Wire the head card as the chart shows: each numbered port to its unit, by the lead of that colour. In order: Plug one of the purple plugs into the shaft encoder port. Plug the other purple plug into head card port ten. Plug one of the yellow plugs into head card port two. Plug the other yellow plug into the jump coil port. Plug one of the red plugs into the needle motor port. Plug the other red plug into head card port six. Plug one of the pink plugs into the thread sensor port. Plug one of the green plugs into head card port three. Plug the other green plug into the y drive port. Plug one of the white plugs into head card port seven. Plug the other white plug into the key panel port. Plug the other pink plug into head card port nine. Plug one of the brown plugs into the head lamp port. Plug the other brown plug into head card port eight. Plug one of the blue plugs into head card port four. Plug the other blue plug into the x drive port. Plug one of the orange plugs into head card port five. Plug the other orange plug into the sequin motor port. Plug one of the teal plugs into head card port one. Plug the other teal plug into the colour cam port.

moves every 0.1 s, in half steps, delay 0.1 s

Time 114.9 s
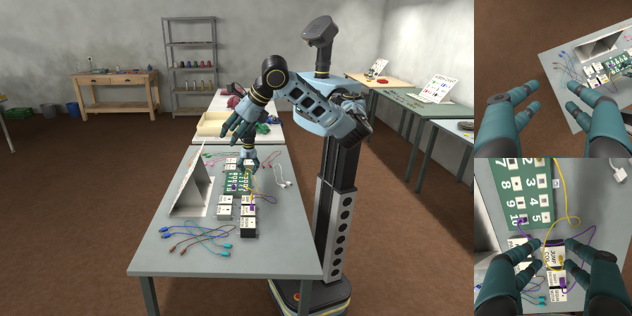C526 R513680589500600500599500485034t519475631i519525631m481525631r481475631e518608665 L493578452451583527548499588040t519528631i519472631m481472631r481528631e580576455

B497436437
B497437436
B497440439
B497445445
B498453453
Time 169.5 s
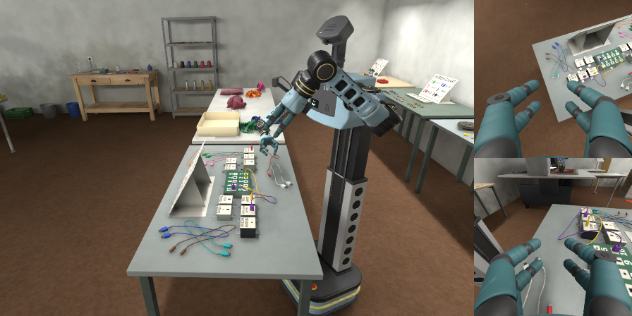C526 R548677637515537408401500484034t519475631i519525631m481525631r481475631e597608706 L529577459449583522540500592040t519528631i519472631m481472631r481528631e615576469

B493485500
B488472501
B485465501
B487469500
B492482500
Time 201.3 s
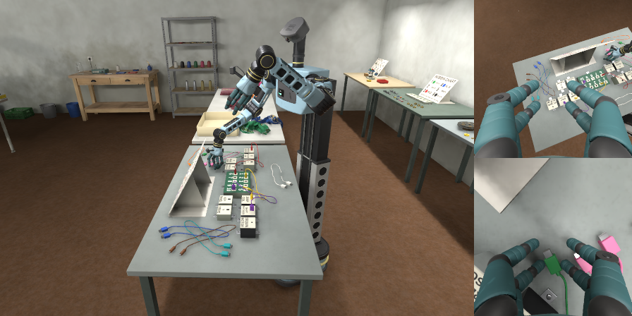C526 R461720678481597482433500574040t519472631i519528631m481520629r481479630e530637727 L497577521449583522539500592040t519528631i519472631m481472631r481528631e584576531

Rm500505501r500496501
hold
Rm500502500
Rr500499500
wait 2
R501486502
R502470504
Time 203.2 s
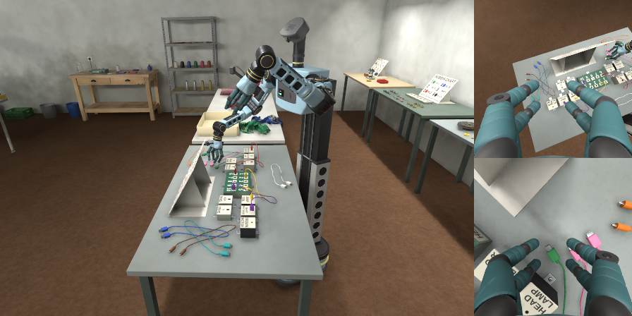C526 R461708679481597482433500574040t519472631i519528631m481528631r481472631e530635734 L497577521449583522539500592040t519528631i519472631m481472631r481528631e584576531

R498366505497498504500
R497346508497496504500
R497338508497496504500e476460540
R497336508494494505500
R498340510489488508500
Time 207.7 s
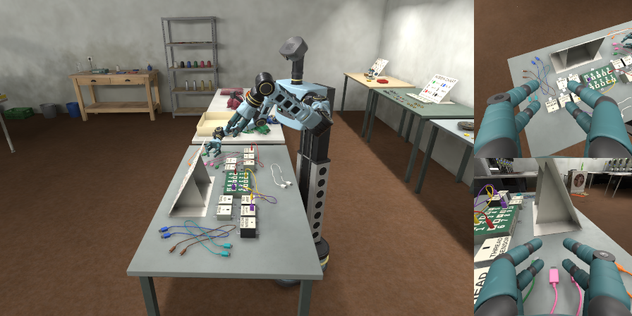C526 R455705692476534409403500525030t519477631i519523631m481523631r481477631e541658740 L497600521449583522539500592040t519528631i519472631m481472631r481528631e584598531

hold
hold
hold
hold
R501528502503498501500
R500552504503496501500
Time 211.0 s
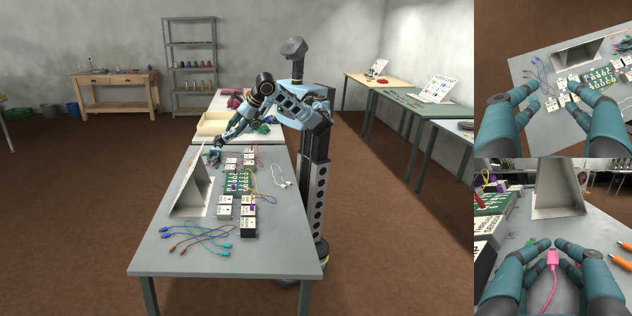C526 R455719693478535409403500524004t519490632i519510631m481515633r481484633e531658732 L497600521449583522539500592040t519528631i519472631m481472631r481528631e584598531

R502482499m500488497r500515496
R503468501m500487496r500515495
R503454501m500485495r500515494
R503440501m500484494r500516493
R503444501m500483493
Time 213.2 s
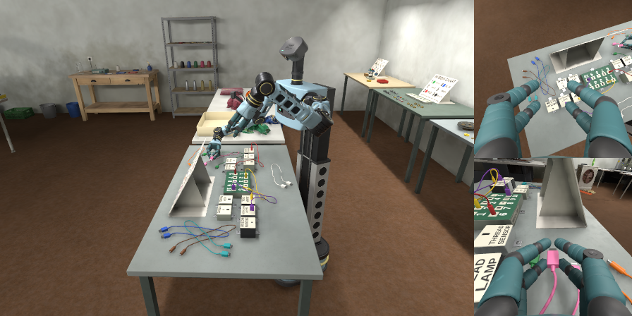C526 R456706692482542411402490515004t519490632i519510631m481515632r481485632e537655744 L497600521449583522539500592040t519528631i519472631m481472631r481528631e584598531

R521470489547456543500m500471484r500530484
R522472491546454544500m500470483r500531483
R523474492546454541500m500469483
R521476493545452542500m500469482r500532482
R521478493545452542500m500468482r500533482
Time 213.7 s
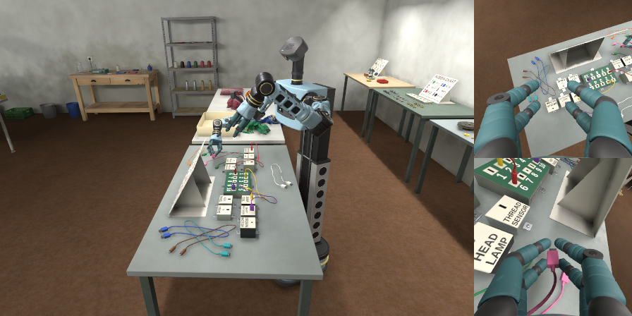C526 R461701690492565425410462477004t519490632i519510631m481515632r481485632e538648752 L497600521449583522539500592040t519528631i519472631m481472631r481528631e584598531

R520480494543452543500m500468481r500534481
R521480496542454546500m500467481
R520482499541454548500m500467480r500535480
R520484499539454549500m500466480
R519486501538452550500m500465479r500536479
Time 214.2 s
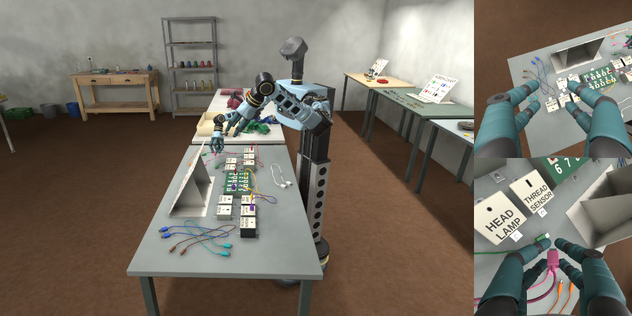C526 R465698690489583446439451437004t519490632i519510631m481515632r481485632e536640758 L497600521449583522539500592040t519528631i519472631m481472631r481528631e584598531

R517486502533452550500r500537479
R517486502531452551500r500537478
R515488503530450552500m500464478r500538478
R513488504525448552500m500463478r500538477
R513488507524446551500m500463477
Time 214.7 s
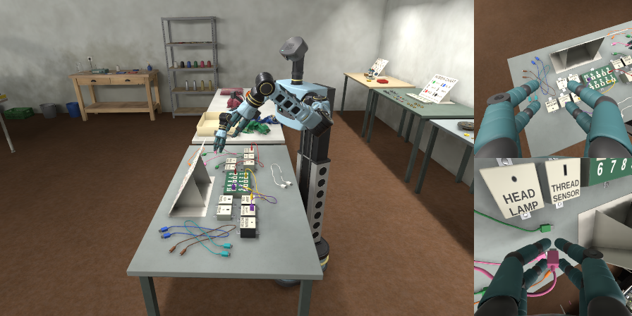C526 R467695690473588461483455412004t519490632i519510631m481515632r481485632e537632764 L497600521449583522539500592040t519528631i519472631m481472631r481528631e584598531

R511488508521444548500m500462476r500539476
R509490509521442545500
R507490510523438540500m500461475
R505490509522440538500r500539475
R502490508518446534500
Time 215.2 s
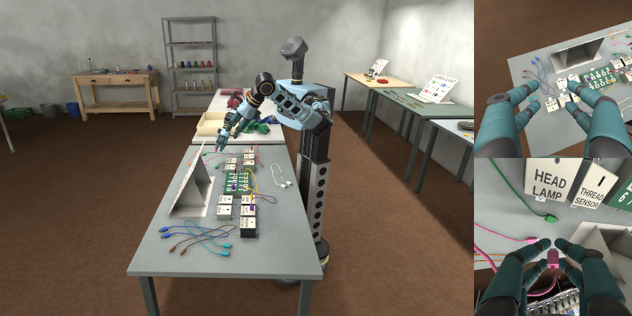C526 R469693692460582460533473410004t519490632i519510631m481514632r481485632e538622769 L497600521449583522539500592040t519528631i519472631m481472631r481528631e584598531

R503492505501460529500
R505496502475484522500
R508498498451502519500
R508500498439506521500
R504498500440498527500e478470500
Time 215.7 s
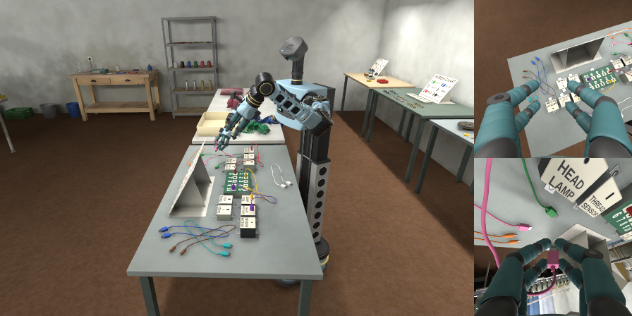C526 R469692692455572447558478421004t519490632i519510631m481514632r481485632e540617771 L497600521449583522539500592040t519528631i519472631m481472631r481528631e584598531

R501498502448484534500
R500494504458472540500
R501490506473462543500
R507488505490456546500
R509486504513452543500
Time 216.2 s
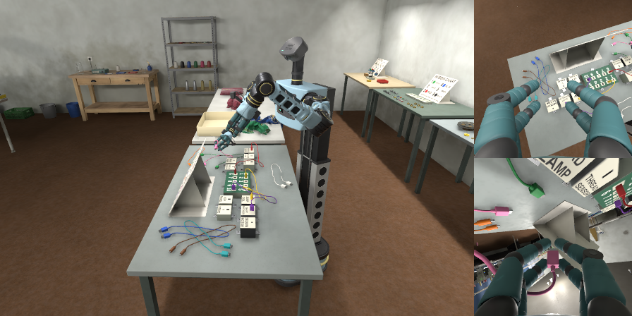C526 R468690691450537422572468439004t519490632i519510631m481514632r481485632e534613770 L497600521449583522539500592040t519528631i519472631m481472631r481528631e584598531

R509484504528450540500
R505482504531450542500
R504482500522448547500
R506482499514446549500
R508482498508444550500
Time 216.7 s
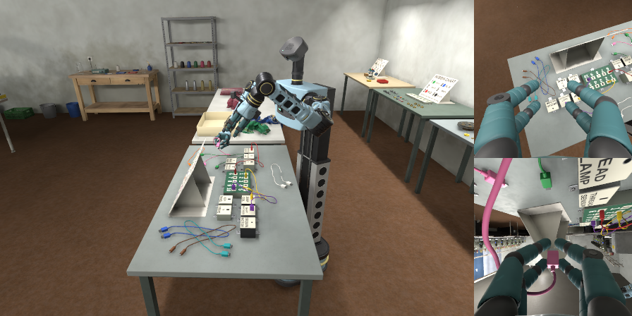C526 R470687691469535412594501467004t519490632i519510631m481514632r481485632e530611769 L497600521449583522539500592040t519528631i519472631m481472631r481528631e584598531

R510482497510442549500
R511482494513442550500
R511482490514440549500
R512484489516440548500
R511484487517440545500
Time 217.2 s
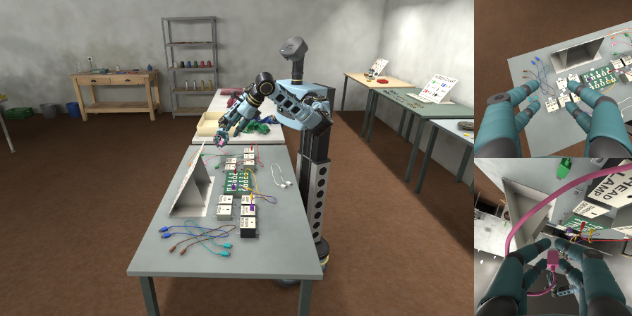C526 R472684690494536407593536507004t519490632i519510631m481514632r481485632e530617767 L497600521449583522539500592040t519528631i519472631m481472631r481528631e584598531

R514484488517440545500
R514486488516438544500
R515486485518436543500
R516488483519436540500
R518488482519434540500
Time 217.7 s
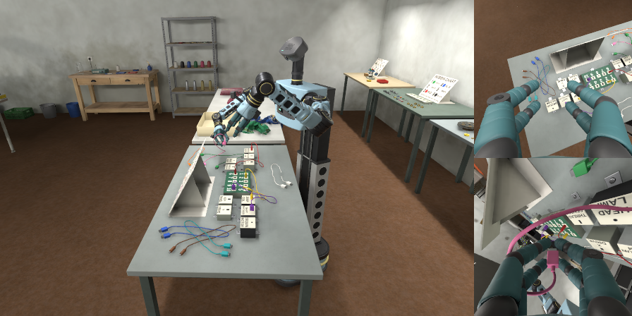C526 R475681688520548415565558548004t519490632i519510631m481514632r481485632e526621764 L497600521449583522539500592040t519528631i519472631m481472631r481528631e584598531

R517490480519434537500
R518492479519434537500
R520492478521434536500
R521494475520432535500
R523496475520432535500
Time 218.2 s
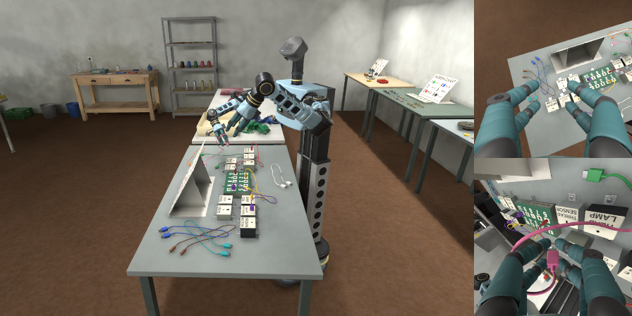C526 R479680684540567437518561577004t519490632i519510631m481514632r481485632e520626758 L497600521449583522539500592040t519528631i519472631m481472631r481528631e584598531

R525498474519432533500
R524498472518432534500
R525500471518430531500
R527504470517430532500
R526506473516436530500
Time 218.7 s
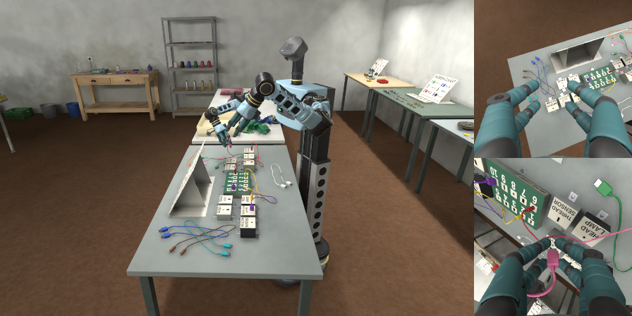C526 R483681679545584469466549580004t519490632i519510631m481514632r481485632e513629750 L497600521449583522539500592040t519528631i519472631m481472631r481528631e584598531

R519504481511456521500
hold
R504500498502492504500
hold
hold
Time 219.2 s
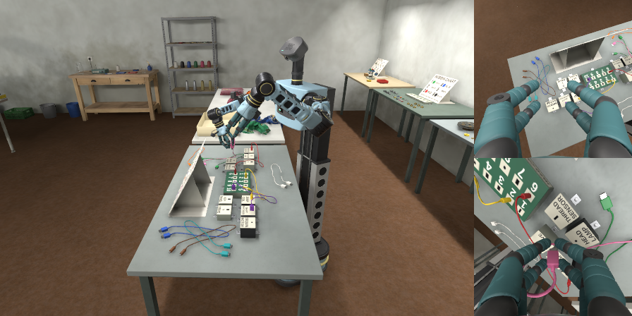C526 R487681676539591488437536569004t519490632i519510631m481514632r481485632e510631745 L497600521449583522539500592040t519528631i519472631m481472631r481528631e584598531

hold
R509504491506478508500
R517510480513454516500
R523516470517436525500
R524520467521430527500e468506442
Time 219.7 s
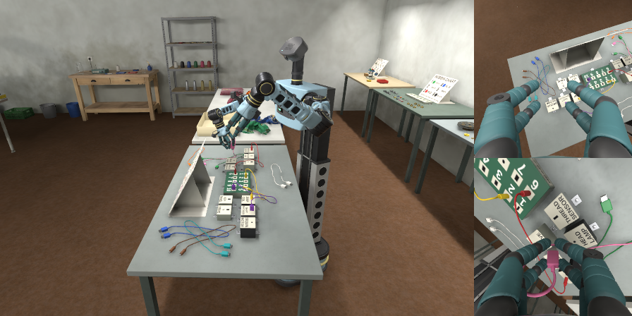C526 R487682675537593494430532563004t519490632i519510631m481514632r481485632e508632743 L497600521449583522539500592040t519528631i519472631m481472631r481528631e584598531

R523524466521430527500e464496440
R521528467526430527500e459486435
R519532467526432527500e458482429
R515538465526436525500e457476423
R511546460518454518500e466482425
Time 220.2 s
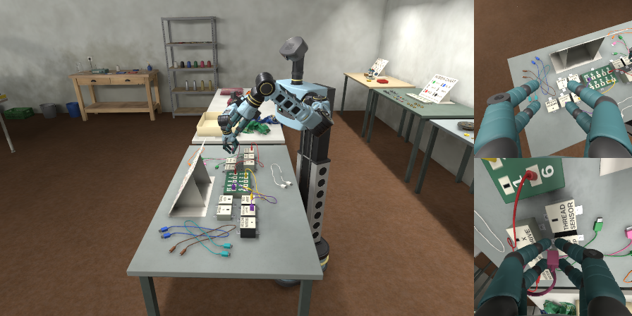C526 R491688668515596523403509524004t519490632i519510631m481514632r481485632e501632730 L497600521449583522539500592040t519528631i519472631m481472631r481528631e584598531

R505550457
R501538468
hold
hold
hold
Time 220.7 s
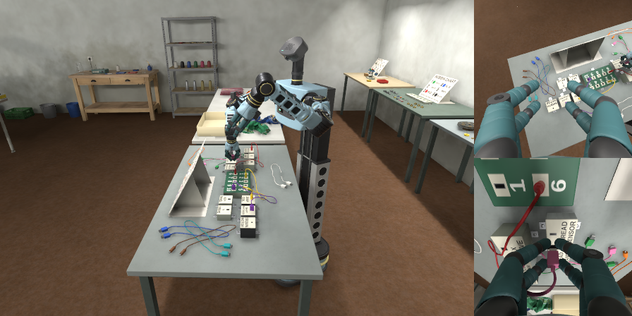C526 R492696661502594533400501505004t519490632i519510631m481514632r481485632e497631718 L497600520449583522539500592040t519528631i519472631m481472631r481528631e584598531

R502500504
hold
R501510502
R499528503
R500546504
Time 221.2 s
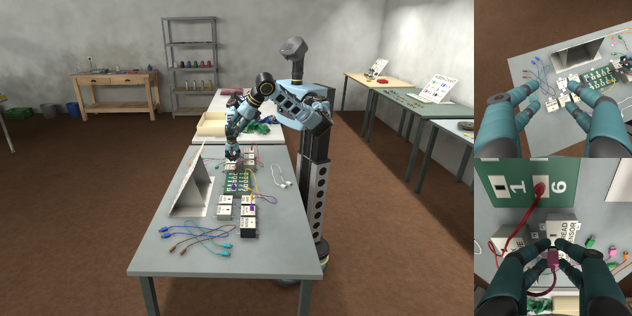C526 R492697661502595532400500505004t519490632i519510631m481514632r481485632e497631718 L497600520449583522539500592040t519528631i519472631m481472631r481528631e584598531

R500556504
R502550504497502499500
R501536502
R501520502
R501512502
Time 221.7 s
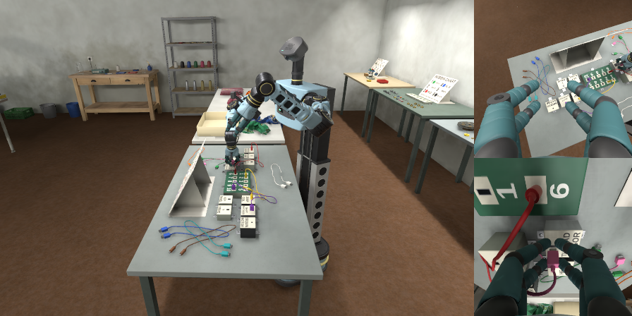C526 R492706661503595532400501506004t519490632i519510631m481514632r481485632e499634717 L497600521449583522539500592040t519528631i519472631m481472631r481528631e584598531

R501508502
R501506502
R501506502494500501500
R502502504480500501500
R501500506470500502500
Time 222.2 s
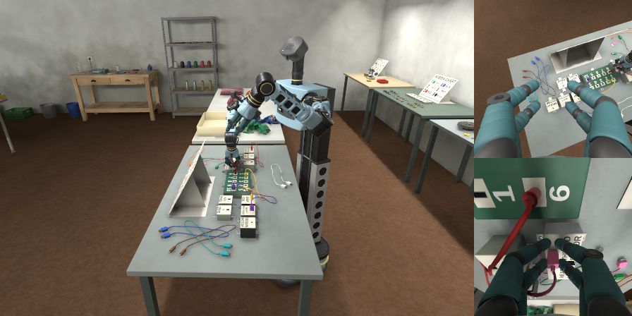C526 R492708661503595531400501506004t519490632i519510631m481514632r481485632e499634717 L498600520449583522539500592040t519528631i519472631m481472631r481528631e584598531

R502498508462500502500
R501500506467500502500
R500502504478500500500
R501502502
hold
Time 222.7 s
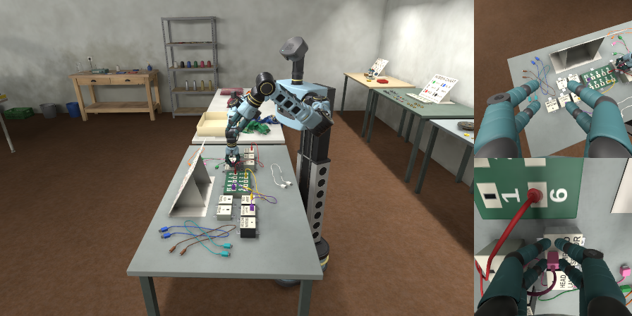C526 R492708662502599512400501506004t519490632i519510631m481514632r481485632e501633728 L498600521449583522539500592040t519528631i519472631m481472631r481528631e584598531

hold
hold
hold
hold
R501506497
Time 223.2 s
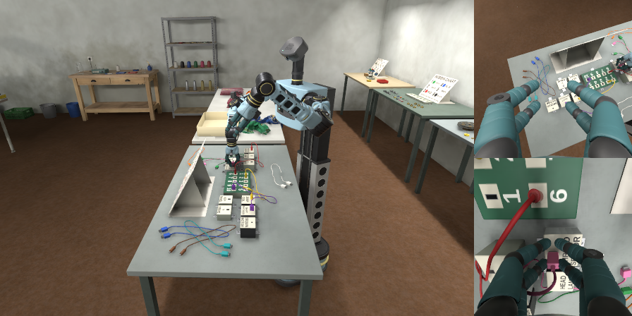C526 R492707662502599511400501506004t519490632i519510631m481514632r481485632e501632729 L497600521449583522539500592040t519528631i519472631m481472631r481528631e584598531

R501510497
R503514496
R501518497
R501520497
R502522499
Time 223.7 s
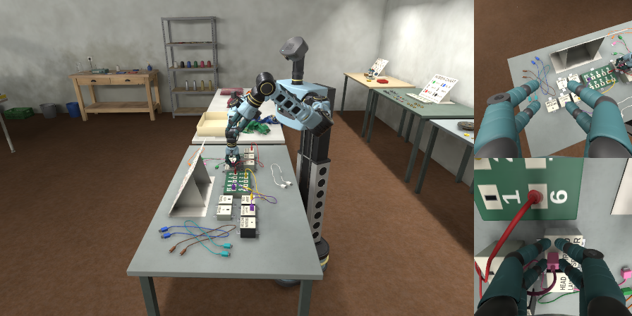C526 R492708661502599511400501506004t519490632i519510631m481514632r481485632e501633728 L498600521449583522539500592040t519528631i519472631m481472631r481528631e584598531

hold
hold
hold
hold
R500506500496500500500
R500500500
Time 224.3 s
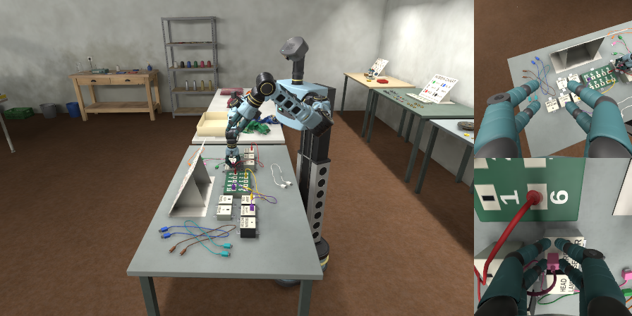C526 R492709661502599512400501506004t519490632i519510631m481514632r481485632e501633727 L498600521449583522539500592040t519528631i519472631m481472631r481528631e584598531

R500498500
R500496500
hold
R502498499
R502502499
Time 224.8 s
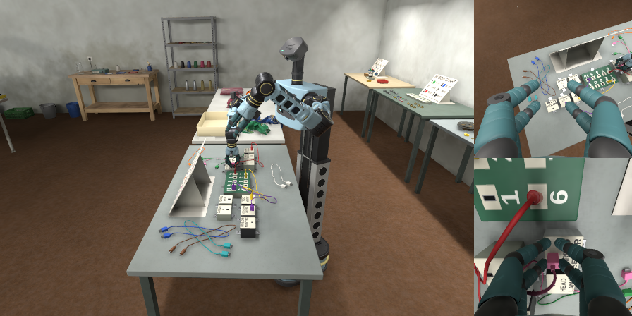C526 R492709661502599511400501506004t519490632i519510631m481514632r481485632e501633728 L497600521449583522539500592040t519528631i519472631m481472631r481528631e584598531

R502506499t500494499i500506499m500466477r500534477
R502508499t500482499i500518499m500478483r500523483
Ri500517500m500481485r500520485
Rt500488500m500483487r500517487
Rm500485490r500515490
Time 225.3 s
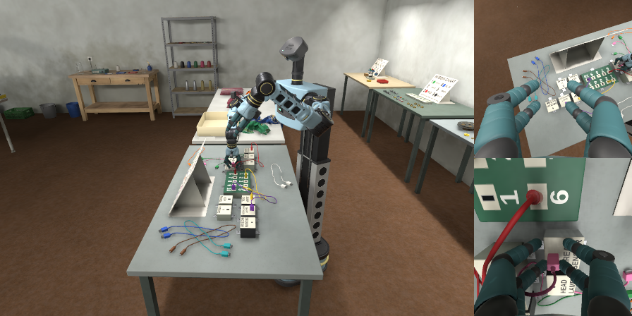C526 R492710661502599511400501506034t519474631i519524631m481515628r481485629e501633728 L497600521449583522539500592040t519528631i519472631m481472631r481528631e584598531

Rm500487492r500513492
Rm500489494r500511494
Rm500491496r500509496
Rm500493498r500507497
Rm500496499r500505498
Rm500498500r500503499
Rm500500501r500501501
Rm500502501r500499501
R500498500m500504502r500497502
Rm500505502r500495502
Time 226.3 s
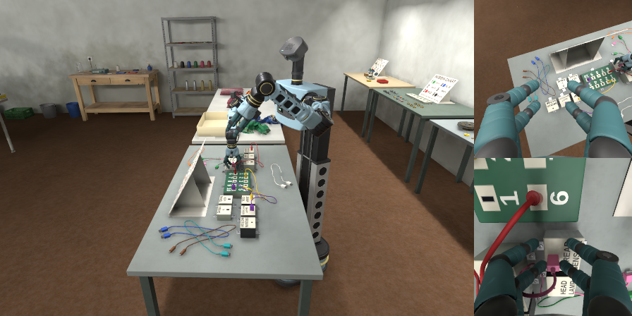C526 R492710661502599510400501506039t519472631i519527631m481517628r481483628e501633728 L497600521449583522539500592040t519528631i519472631m481472631r481528631e584598531

Rm500508502r500493502
Rm500508502r500492502
Rr500493501
Rm500504501r500495501
hold
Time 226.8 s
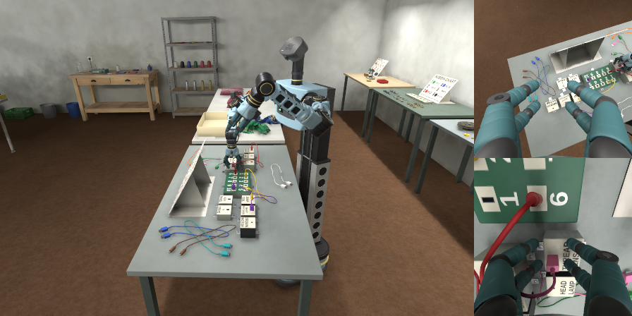C526 R492710661502599510400501505039t519472631i519527631m481526631r481475631e501633728 L497600521449583522539500592040t519528631i519472631m481472631r481528631e584598531

hold
hold
R501444502496500502500
R502386504490500503500
R502338504486500503500
R504334507483500502500
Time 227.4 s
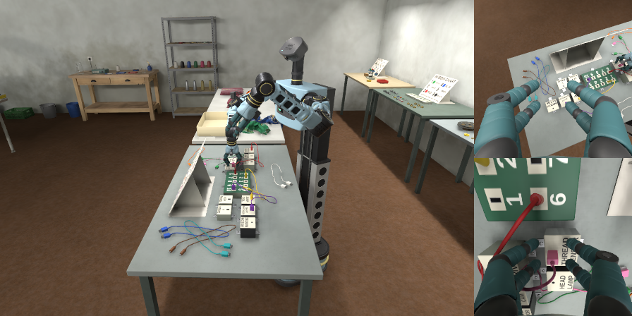C526 R491703661501600508400500506039t519472631i519528631m481528631r481472631e501631730 L497600520449583522539500592040t519528631i519472631m481472631r481528631e584598531

R503378505
R503432505493500499500
hold
hold
hold
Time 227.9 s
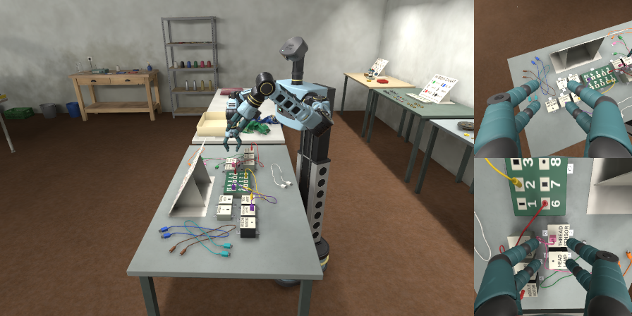C526 R492681661500600500400500505039t519472631i519528631m481528631r481472631e500622737 L497600521449583522539500592040t519528631i519472631m481472631r481528631e584598531

hold
B500504500
B499514500
B497528500
R505498493 B496540500
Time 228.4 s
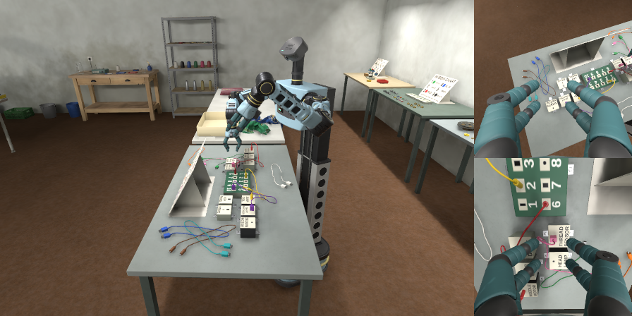C526 R492681660500600499400500506039t519472631i519528631m481528631r481472631e501622735 L498599520449583522539500592040t519528631i519472631m481472631r481528631e585598529

B496549500
B495553500
B495551500
B496543500
B498530500
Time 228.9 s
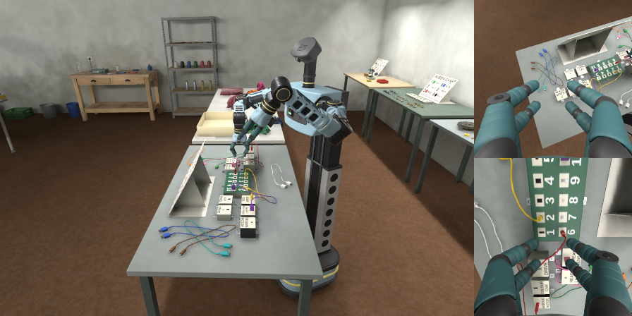C526 R504680637500600500400500506039t519472631i519528631m481528631r481472631e512622714 L510600496449583522539499592040t519528631i519472631m481472631r481528631e596598508

B499516500
hold
hold
hold
hold
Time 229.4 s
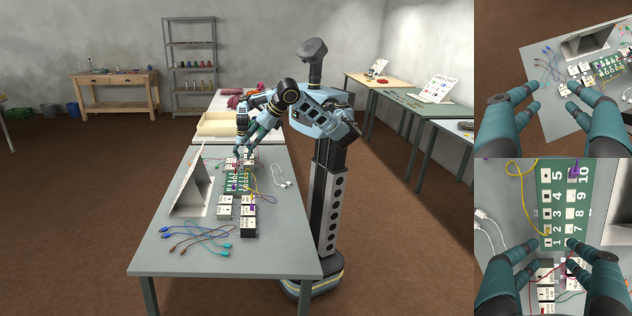C526 R507681631500600500400500506039t519472631i519528631m481528631r481472631e516622707 L513600491449583522539500592040t519528631i519472631m481472631r481528631e599598500

hold
hold
hold
hold
R490500532
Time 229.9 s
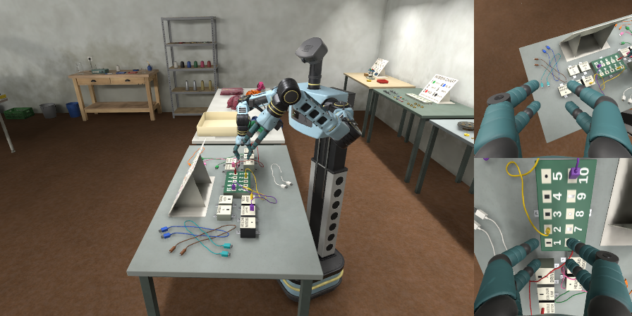C526 R508681630500600500400500506039t519472631i519528631m481528631r481472631e516622707 L513600490449583522539500592040t519528631i519472631m481472631r481528631e600598500

R481500562500502500500
R466500603500512500500
R456500631498524501500
R448500651497542499500
R443498658498556501500
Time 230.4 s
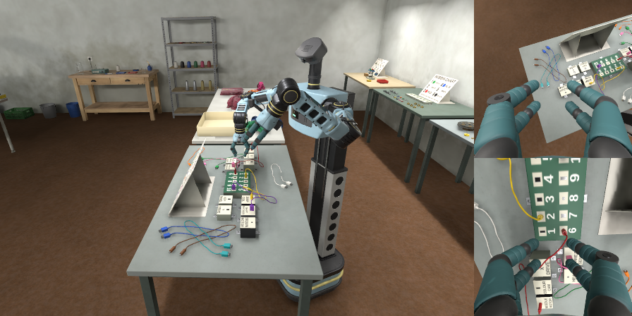C526 R503681643500600499401500511039t519472631i519528631m481528631r481472631e522618718 L513600490449583522539500592040t519528631i519472631m481472631r481528631e600598500

R436498658498568501500
R427498653496574502500
R410498642494576505500
R391496629489576510500
R376494617484576517500
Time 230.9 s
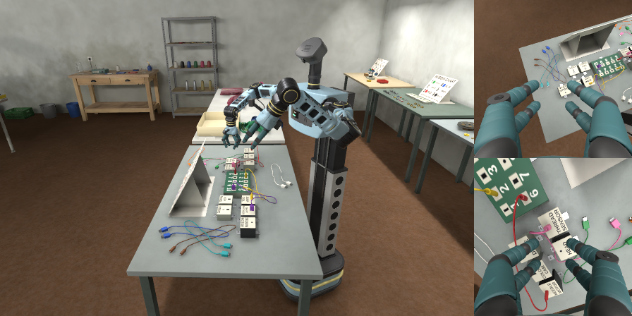C526 R488681674499600497416501554039t519472631i519528631m481528631r481472631e537607734 L513600490449583522539500592040t519528631i519472631m481472631r481528631e600598500

R369494607479576525500
R368494601479574533500
R370496597480572540500t500504500i500497500m500496500r500504500
R377506593482568548500t500507499i500489498m500489498r500510498
R385522587483560554500t500503500i500497500m500497500r500503500
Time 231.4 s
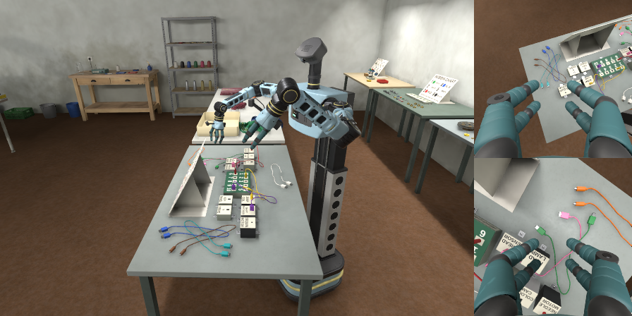C526 R461680696479597489454501589039t519473631i519527631m481527631r481473631e539605735 L513600490449583522539500592040t519528631i519472631m481472631r481528631e600598500

R405554577482546566500t500508498i500487497m500487497r500513497
R424578562486530573500t500499501i500503501m500503501r500498501
R453578540489514565500
R478562518491502548500t500496501i500506501m500506501
R489546506493498535500
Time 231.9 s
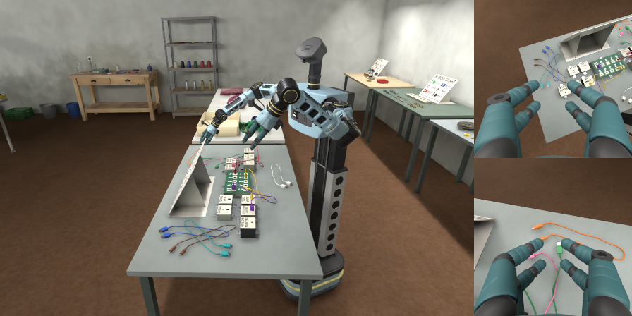C526 R440690712438578491485499599027t519478631i519521631m481521631r481479631e539608735 L513600490449583522539500592040t519528631i519472631m481472631r481528631e600598500

R492540493495496525500
R492540489496496522500e511568490
R491538496496496522500e528590490
R495540512496500522500e543604487
R493544526495502530500
